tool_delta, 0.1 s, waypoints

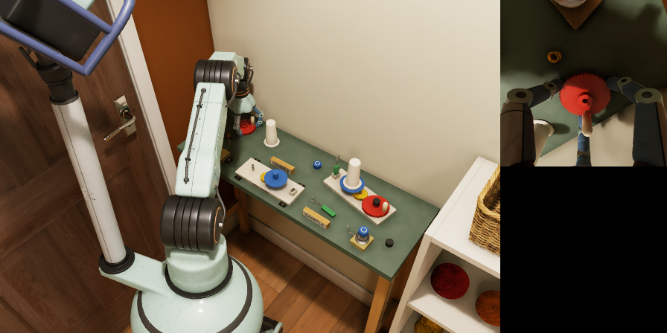R -104 1086 1236, 1 100 0, 40 0 92, 74, tips 0 -43 147, 41 23 146, -39 23 147. Camera 1100, -6 73 69, 100 8 0

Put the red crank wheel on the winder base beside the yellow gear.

R500499504502500500482t500518495i476486493m523487493
